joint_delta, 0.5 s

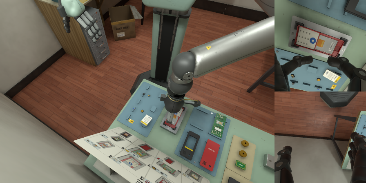R joints 144 56 -128 131 -79 26 68, 401 -290 286, 0 0 -100, 0 100 0, 126, tips 0 -75 145, 23 74 147, 0 74 147, -23 74 147. L joints 90 31 -109 96 -72 -2 -21, 523 165 51, -1 1 -100, 100 8 -1, 28, tips 0 24 129, 23 -101 131, 0 -22 131, -23 -101 131. Torso joints 713. Base. Camera 825 151 660, -49 -23 -84, -36 93 -5

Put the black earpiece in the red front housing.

R502499497500503500500500i500500500m500500500r500500500 L502469503543501495936491t500496500i500498498m500506500r500498498 B500500500
